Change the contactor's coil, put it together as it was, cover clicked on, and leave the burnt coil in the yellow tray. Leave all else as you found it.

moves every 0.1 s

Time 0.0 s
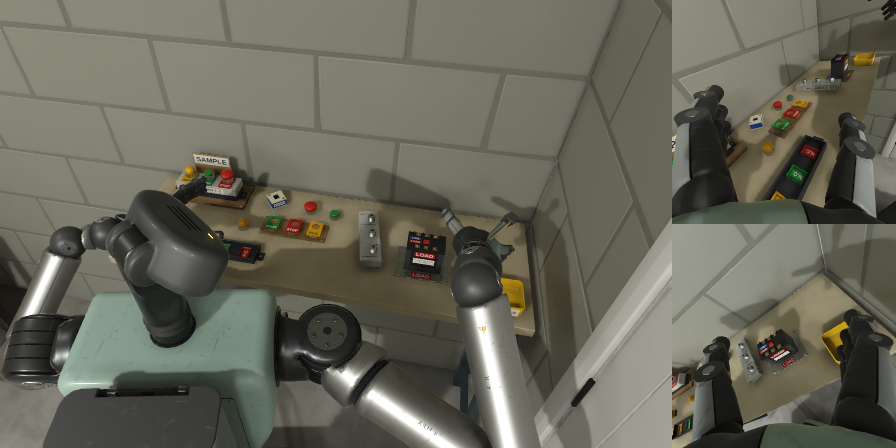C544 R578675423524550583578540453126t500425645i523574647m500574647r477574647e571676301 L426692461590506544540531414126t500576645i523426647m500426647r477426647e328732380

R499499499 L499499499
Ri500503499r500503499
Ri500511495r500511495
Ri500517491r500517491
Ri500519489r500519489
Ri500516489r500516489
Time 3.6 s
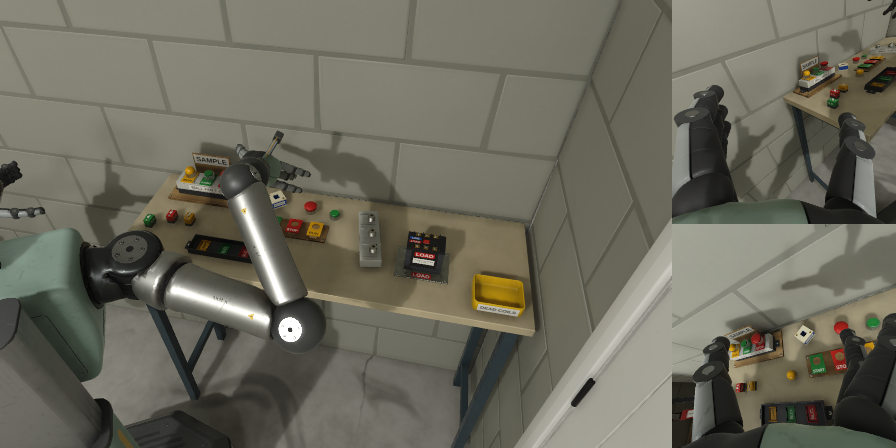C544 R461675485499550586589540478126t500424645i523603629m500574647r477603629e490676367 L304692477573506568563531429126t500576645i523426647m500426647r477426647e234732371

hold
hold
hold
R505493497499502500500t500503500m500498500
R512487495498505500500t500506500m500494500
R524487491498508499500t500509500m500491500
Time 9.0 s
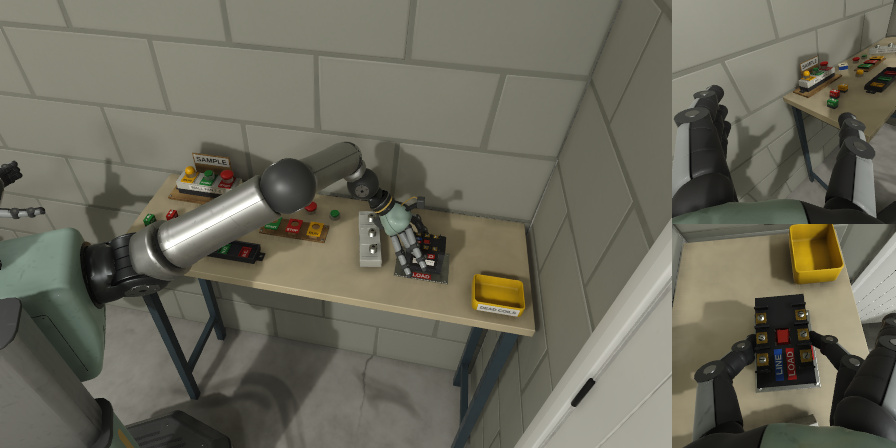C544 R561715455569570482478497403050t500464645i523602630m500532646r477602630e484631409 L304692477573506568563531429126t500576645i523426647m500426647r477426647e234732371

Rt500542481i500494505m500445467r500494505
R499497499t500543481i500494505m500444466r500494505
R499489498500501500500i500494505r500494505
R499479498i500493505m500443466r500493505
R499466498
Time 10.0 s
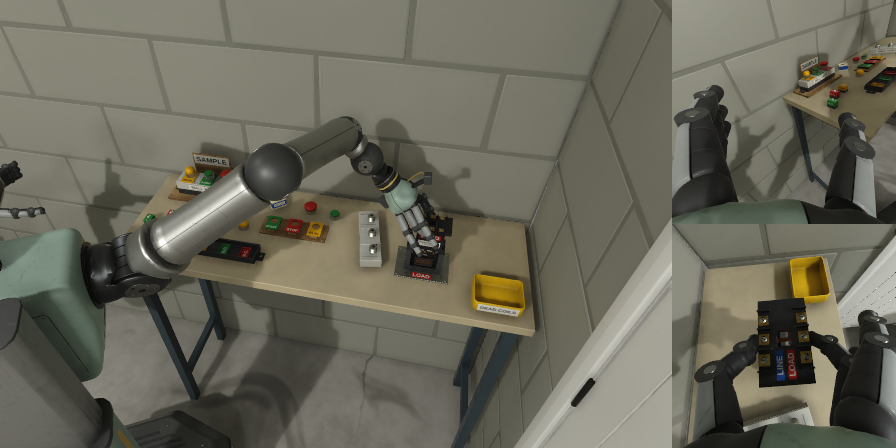C544 R563696455569571483478497402048t500466644i523586642m500532646r477586642e478622408 L304692477573506568563531429126t500576645i523426647m500426647r477426647e234732371

R534492497500495500500
R545500496500493500500
R549508496500492500500
R548515496500491499500
R543523496500491499500
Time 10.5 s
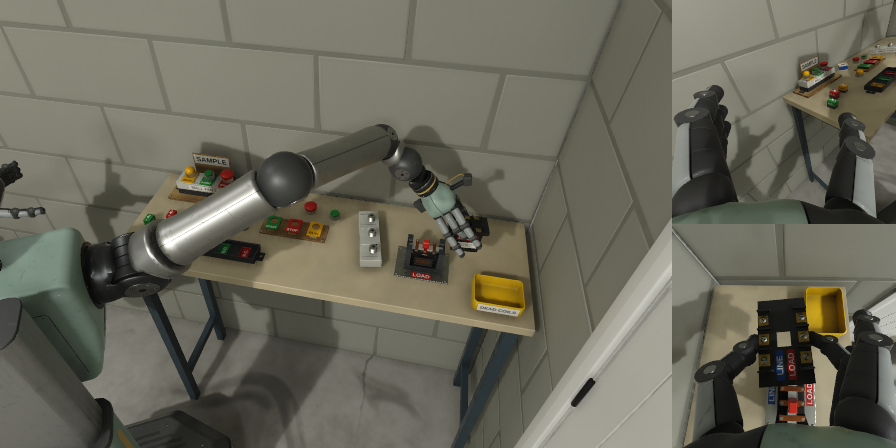C544 R586698455570571491491497400048t500466644i523582644m500532646r477582644e483630411 L305692477573506568563531429126t500576645i523426647m500426647r477426647e234732371

R538529496501492499500
R528533497501493499500
R518533498500495499500
R508526499500497500500
R502517499500498500500
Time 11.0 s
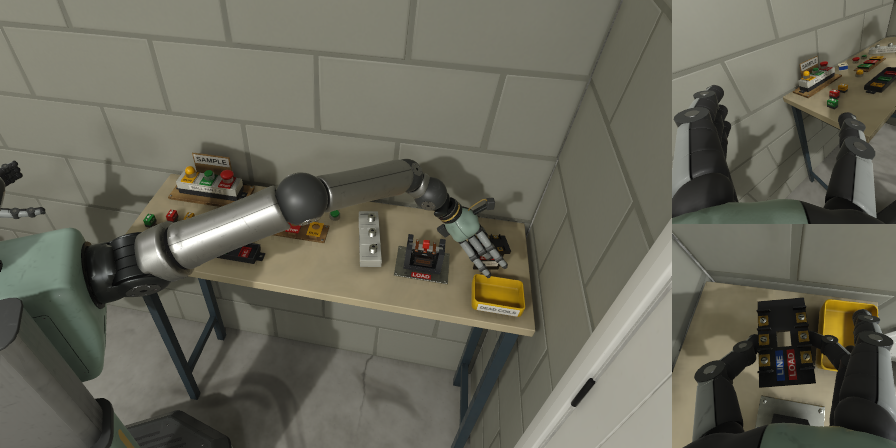C544 R600715454570571499502497400048t500466644i523582644m500532646r477582644e489643414 L305692477573506568563531429126t500576645i523426647m500426647r477426647e234732370

R499506498
R499501498
hold
R499499499
hold
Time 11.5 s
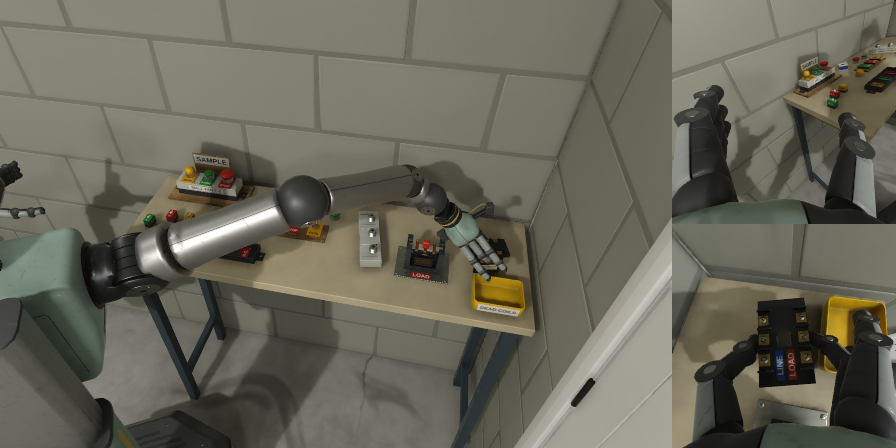C544 R600717454571571500503497400048t500466644i523582644m500532646r477582644e489644414 L305692477573506568563531429126t500576645i523426647m500426647r477426647e234732370

hold
hold
R499499498501499498500
R498501498502498497500t500532489m500453478
R498503498t500512498m500482496
R499504498t500499500m500500501
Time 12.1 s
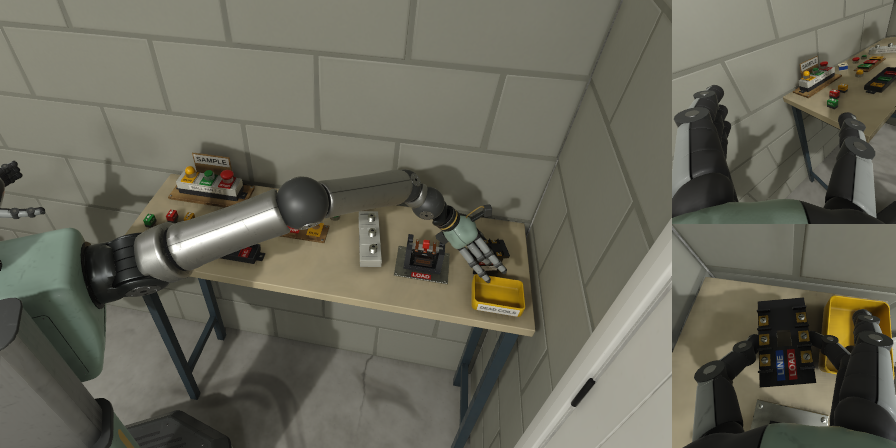C544 R600718454572569502504498400050t500466644i523582644m500534647r477582644e489643412 L305692477573506568563531429126t500576645i523426647m500426647r477426647e234732370

R499503499
Rt500499500m500499500
R499498499m500499499
Rt500498500m500502499
R499497499t500494500i500507496m500506499r500507496
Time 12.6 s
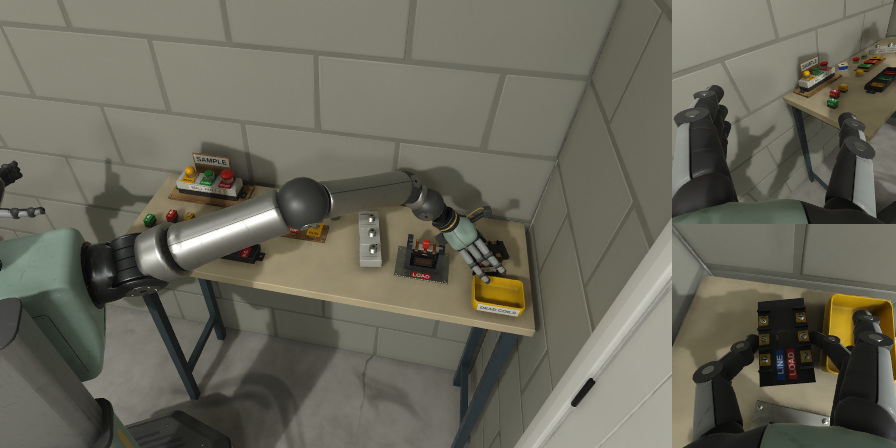C544 R600719454572569502505498400056t500463645i523582644m500536647r477582644e489644412 L305692477573506568563531429126t500576645i523426647m500426647r477426647e234732370

R499490499t500492500i500512493m500507499r500512493
R499483498t500501500i500520486m500498500r500520486
R498479498t500508500m500492500e498493496
R494478499500501500500t500512500m500488500
R483480500500503500500t500512500m500488500
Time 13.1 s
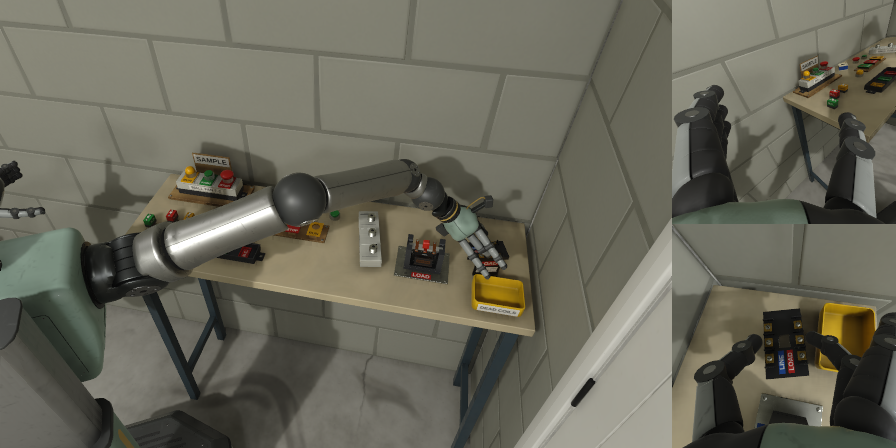C544 R598710454572569501503498400047t500467645i523602630m500531646r477602630e488640411 L305692477573506568563531429126t500576645i523426647m500426647r477426647e234732370

R471483500500506501500t500511500m500488500
R460485501500508502500t500512500m500489500
R453487501500510502500t500504499i500499500m500494498r500499500
R451491501500511503500t500517494i500497502m500475490r500497502
R452494501500511503500t500501500i500501499m500499500r500501499
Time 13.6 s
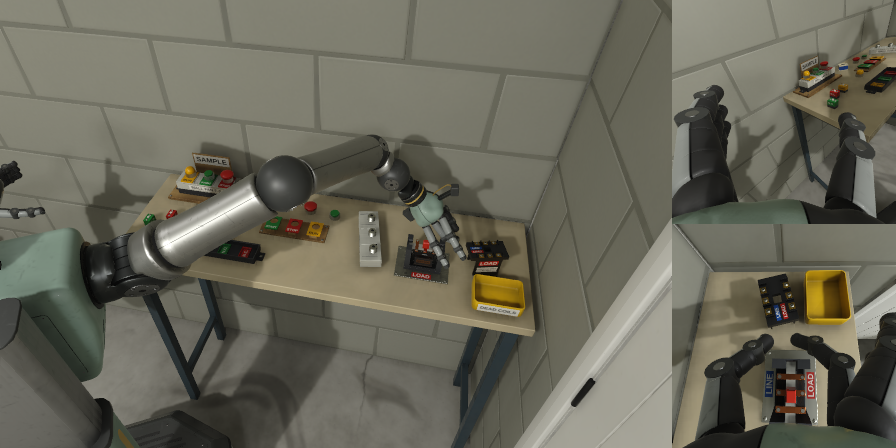C544 R575704454569571489487498401011t500482642i523600631m500510642r477600631e483628408 L304692477573506568563531429126t500576645i523426647m500426647r477426647e234732370

R457497501500509502500t500500501i500502499m500502502r500502499
R463499501499507502500t500512496i500498502m500486494r500498502e497496502
R474501500499505502500t500498501i500501500m500504502r500501500e499499502
R485504499500503501500t500501501i500500499m500499501r500500499
R493503498t500494503m500512505
